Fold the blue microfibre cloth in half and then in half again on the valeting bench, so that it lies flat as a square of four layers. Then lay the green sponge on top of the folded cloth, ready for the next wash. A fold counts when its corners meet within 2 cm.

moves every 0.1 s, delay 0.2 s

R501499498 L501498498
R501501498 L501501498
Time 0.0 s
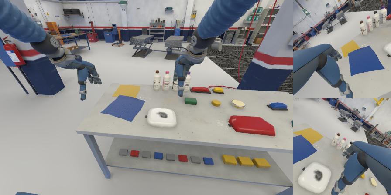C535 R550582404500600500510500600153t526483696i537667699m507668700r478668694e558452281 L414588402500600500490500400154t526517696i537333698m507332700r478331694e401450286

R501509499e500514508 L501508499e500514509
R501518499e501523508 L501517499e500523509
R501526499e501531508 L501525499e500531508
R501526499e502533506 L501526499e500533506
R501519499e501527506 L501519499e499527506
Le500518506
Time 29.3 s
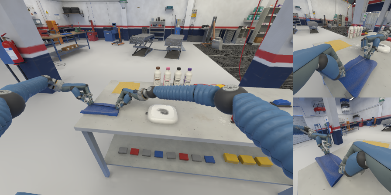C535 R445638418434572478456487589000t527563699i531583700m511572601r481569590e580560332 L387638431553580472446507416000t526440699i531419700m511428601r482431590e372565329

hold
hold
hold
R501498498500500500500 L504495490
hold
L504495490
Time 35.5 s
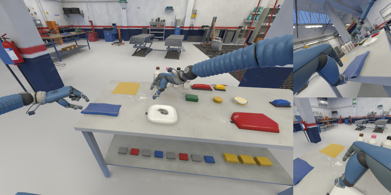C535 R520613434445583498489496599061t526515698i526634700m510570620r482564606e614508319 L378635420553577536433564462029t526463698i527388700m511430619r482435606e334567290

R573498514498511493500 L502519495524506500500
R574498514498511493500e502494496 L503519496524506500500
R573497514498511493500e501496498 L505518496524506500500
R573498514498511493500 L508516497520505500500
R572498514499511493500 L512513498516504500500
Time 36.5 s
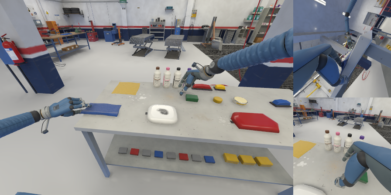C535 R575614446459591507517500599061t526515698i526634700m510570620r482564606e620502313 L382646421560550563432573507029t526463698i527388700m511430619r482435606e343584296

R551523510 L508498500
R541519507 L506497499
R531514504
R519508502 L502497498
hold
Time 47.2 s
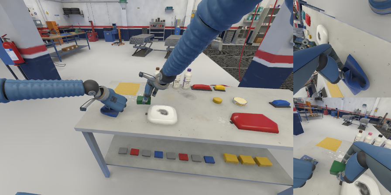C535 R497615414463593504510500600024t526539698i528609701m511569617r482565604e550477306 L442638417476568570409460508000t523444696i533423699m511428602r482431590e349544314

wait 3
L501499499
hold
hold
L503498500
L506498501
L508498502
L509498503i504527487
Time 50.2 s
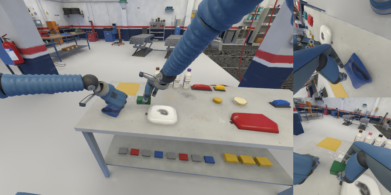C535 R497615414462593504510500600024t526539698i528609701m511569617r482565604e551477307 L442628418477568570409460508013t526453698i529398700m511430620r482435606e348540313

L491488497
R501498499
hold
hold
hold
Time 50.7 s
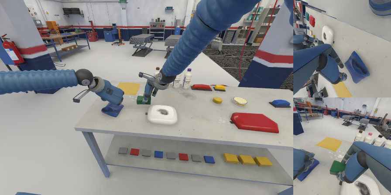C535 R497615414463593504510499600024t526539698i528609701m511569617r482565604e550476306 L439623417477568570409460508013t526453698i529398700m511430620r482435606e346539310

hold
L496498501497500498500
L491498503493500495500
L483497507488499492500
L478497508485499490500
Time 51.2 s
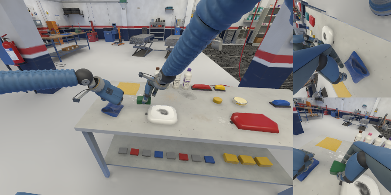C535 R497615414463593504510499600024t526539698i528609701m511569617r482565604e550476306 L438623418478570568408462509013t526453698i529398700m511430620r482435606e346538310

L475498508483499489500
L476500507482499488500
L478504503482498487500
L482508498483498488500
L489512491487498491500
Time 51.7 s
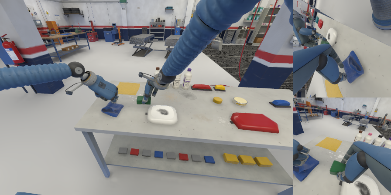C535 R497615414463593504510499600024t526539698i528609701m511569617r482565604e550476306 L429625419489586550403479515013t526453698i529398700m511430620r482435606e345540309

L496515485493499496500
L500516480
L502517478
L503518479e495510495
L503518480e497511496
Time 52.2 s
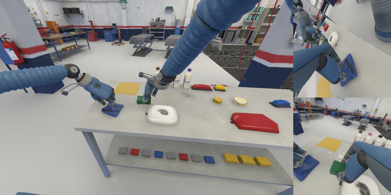C535 R498615414463593504510499600024t526539698i528609701m511569617r482565604e550476306 L427631414495591540402488516013t526453698i529398700m511430620r482435606e344543308

L503518484e498512497
L503516487
L503511490
L502508492
Lt500500499
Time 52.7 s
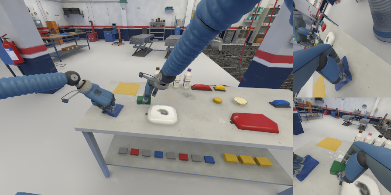C535 R497615414463593504510499600024t526539698i528609701m511569617r482565604e550476306 L428638408495591540402487516013t526453698i529398700m511430620r482435606e342547305

L501500496
L501495498
L501488498
L500478499
L498467500
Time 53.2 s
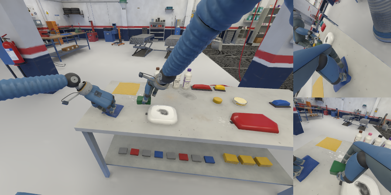C535 R497615414463593504510499600024t526539698i528609701m511569617r482565604e550476306 L428639407495591540402488516013t526453698i529398700m511430620r482435606e341547305

L494458503
L489454507t500497499i500504499m500501498r500500498
L484456511t500501500i499500500m500501500r500500501
L481461512t500499500i500502500m500500499r500500499e504494505
L485473509t500496499i500504499m500500496r500499496
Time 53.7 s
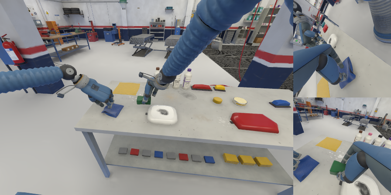C535 R497615414463593504510499600024t526539698i528609701m511569617r482565604e550476306 L425625409495591541402488516011t526451697i529400699m511430619r482435606e340542303

Lt500501501i500498500m500500501r500500501
Lt500502501r500500502
hold
hold
L490492499
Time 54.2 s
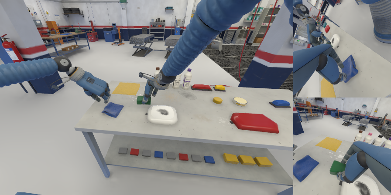C535 R498615414463593504510499600024t526539698i528609701m511569617r482565604e550476306 L421619412495592540402488516013t526452698i529398700m511430620r482435606e340541303

L481488499
L479488499
hold
Re504508508
hold
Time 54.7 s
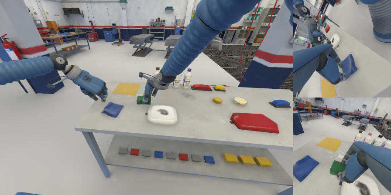C535 R498615414463593504510499600024t526539698i528609701m511569617r482565604e550476306 L415616412495591540402488516013t526453698i529398700m511430620r482435606e339540301

hold
R501498499500500501500
Re505508507
hold
Re505508507
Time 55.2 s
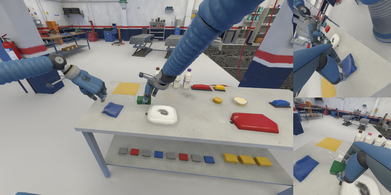C535 R498615414463593504510499600024t526539698i528609701m511569617r482565604e552477307 L415616412495591540402488516013t526453698i529398700m511430620r482435606e339540301

hold
Re504507507
Re504507507
Re504508508
Re504508507 L501498498
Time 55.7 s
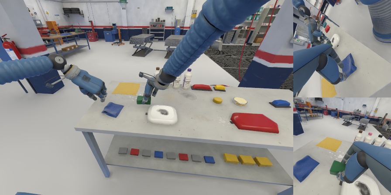C535 R498615414463593504510499599024t526539698i528609701m511569617r482565604e556477308 L415616412495591540402488516013t526453698i529398700m511430620r482435606e339540301

Re503508507
Re504508507
Re504508507
Re505509508
Re507509508
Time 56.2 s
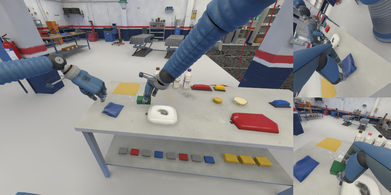C535 R497615414463593504510499600024t526539698i528609701m511569617r482565604e560478309 L415616412495591540402488516013t526453698i529398700m511430620r482435606e339540301

Re509510508
Re511511509
Re514512510
Re518514512
Re522516513
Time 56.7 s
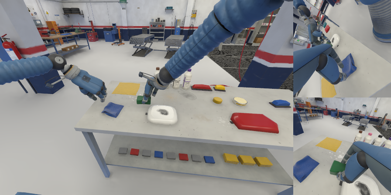C535 R497615414463593504510499599024t526539698i528609701m511569617r482565604e565479311 L415616412495591540402488516013t526453698i529398700m511430620r482435606e339540301

Re528519514
Re532523515
Re536527516
Re538531516
Re539535517
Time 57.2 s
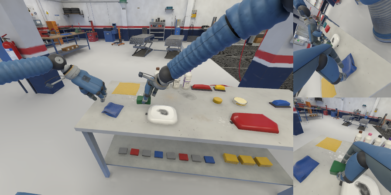C535 R497615414463593504510499599024t526539698i528609701m511569617r482565604e580485315 L415616412495591540402488516013t526453698i529398700m511430620r482435606e339540301

Re539538516
R501499498e539542516
Re538546515
Re536548514
Re533550513
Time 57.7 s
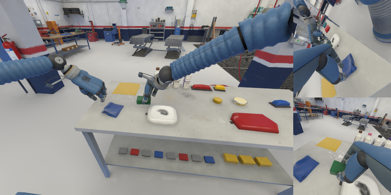C535 R497615414464593504510499599024t526539698i528609701m511569617r482565604e593494319 L415616412495591540402488516013t526453698i529398700m511430620r482435606e338540301

Re530552512
R495499499e517546512 L491494499
R483499500500501501500e496534513 L473487498
R465500500500503501500e472522515 L454481498
R447500501500504501500e451515517 L441478497
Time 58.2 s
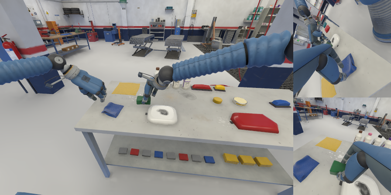C535 R496615414463593504510500599024t526539698i528609701m511569617r482565604e606512323 L412615412495591540402487516013t526452698i529398700m511430620r482435606e337540300

R435502501500505501500e436514518 L436478497
R430502502501506501500e429515517 L436479498
R430504502501506500500e425517514 L439481498
R429505502501506500500e423520511 L445484498
R429507502502506501500e420523508 L454488498
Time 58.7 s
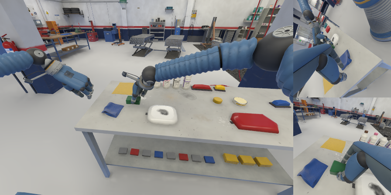C535 R473617416463593505517501599024t526539698i528609701m511569617r482565604e586517329 L389607411496591541402489516013t526453698i529398700m511430620r482435606e333540292

R429511501502506501500e419526504 L464490498
R432518501502506501500e419533501 L476493498
R435525501502506501500e422539497 L487495499
R446532501502505501500e430544496
R460537500 L500497499
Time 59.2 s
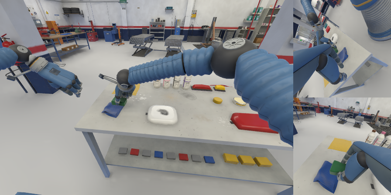C535 R447623417464593508524501597024t526539698i528609701m511569617r482565604e559525331 L375605411496591540402489516013t526453698i529398700m511430620r482435606e332539289

R476535499
R489527499
R496517499
hold
R500503498501500500500
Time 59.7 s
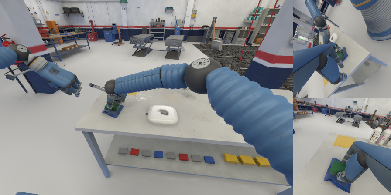C535 R436635418464593510527500596024t526539698i528609701m511569617r482565604e546536329 L375605411495591540402488516013t526453698i529398700m511430620r482435606e333539289

hold
hold
hold
L501498498
hold
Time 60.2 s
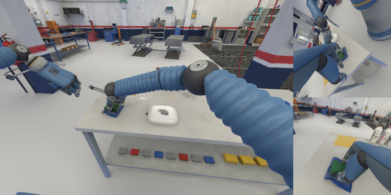C535 R436637418464593510527500596024t526540698i528609701m511569617r482565604e545536329 L375605411495591540402488516013t526453698i529398700m511430620r482435606e333539290

hold
R503498499
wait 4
Ri500496499
Rt500499500i499501500m499500501r500500501
Rt500490500i499511500m499501502r500500502
Rt500484499i499517499
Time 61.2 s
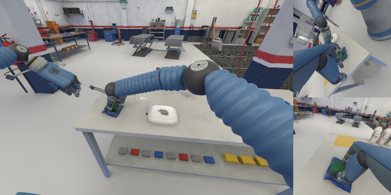C535 R436637418464593510527500596025t526539699i528610701m511570618r482565604e545536329 L375605411495591540402488516013t526453698i529398700m511430620r482435606e333539289

Rt501486499i499515499
Ri499508499m500500501
Ri500502500
Rt500499500
hold
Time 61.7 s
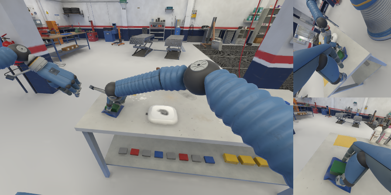C535 R436637418464593510527500596052t527522698i526628700m510570620r482565606e545536329 L375605411495591540402488516013t526453698i529398700m511430620r482435606e333539289

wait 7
R501497498
R501495498
R501491498
R501484498
R502476498
R502465499
R502458498
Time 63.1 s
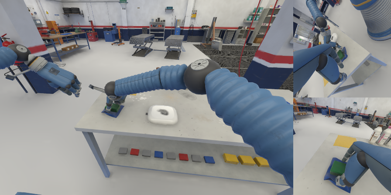C535 R436634418464593510527500596052t526521698i527628700m510570620r482565606e546534329 L375605411495591540402488516013t526453698i529398700m511430620r482435606e333539289

R505455496
R509456493
R519455490
R528452488
R537451484
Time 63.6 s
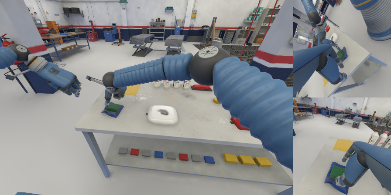C535 R438619417464593511527499596052t526521698i527628700m510570620r482565606e551523329 L375605411495591540402488516013t526453698i529398700m511430620r482435606e333539290

R545454482e544471498
R551459481
R555465481 L501498499
R558471481
R559476481
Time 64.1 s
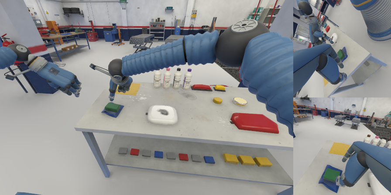C535 R452602412463592512527498596052t526521698i527628700m510570620r482565606e569509327 L375604411495591540402488516013t526453698i529398700m511430620r482435606e332539290

R557483482
R552488484
R542493487e534497495
R533496490e524501497
R521499494
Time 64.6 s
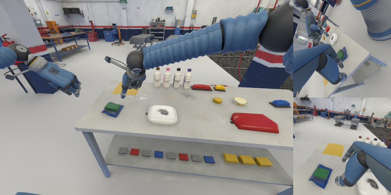C535 R471594406463592512527498596052t526521698i527628700m510570620r482565606e586501324 L375604411495591540402488516013t526453698i529398700m511430620r482435606e332539290

hold
R505500498
R502499498
hold
hold
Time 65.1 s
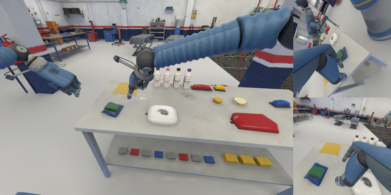C535 R479594404464593511527499596052t526521698i527628700m510570620r482565606e594501322 L374604411495591540402488516013t526453698i529398700m511430620r482435606e332539290

hold
hold
hold
hold
hold
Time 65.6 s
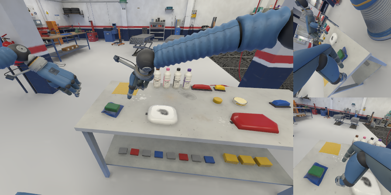C535 R479594404464593510527500596052t526521698i527628700m510570620r482565606e594500322 L374604411495591540402488516013t526453698i529398700m511430620r482435606e332539290

hold
hold
hold
hold
hold
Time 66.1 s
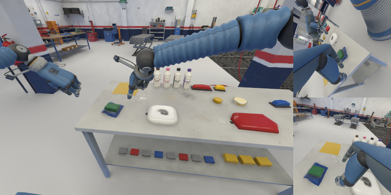C535 R479594403464593510527500596052t526521698i527628700m510570620r482565606e594500322 L374604411495591540402488516013t526453698i529398700m511430620r482435606e332539290

done
